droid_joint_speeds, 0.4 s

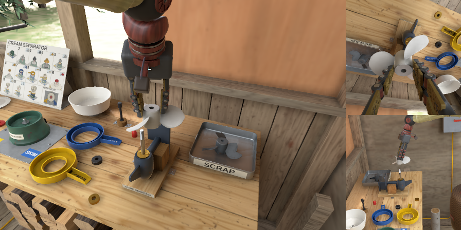R joints 32 -10 20 92 15 60 -39, 525 -235 303, 38 3 -93, -3 100 2, 43. Torso joints 109. Camera 71 -291 579, 83 0 -55, 2 -100 3

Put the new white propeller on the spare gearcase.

[-0.06, -0.03, 0.08, 0.08, 0.18, -0.10, -0.43, 0.74, 0.000]
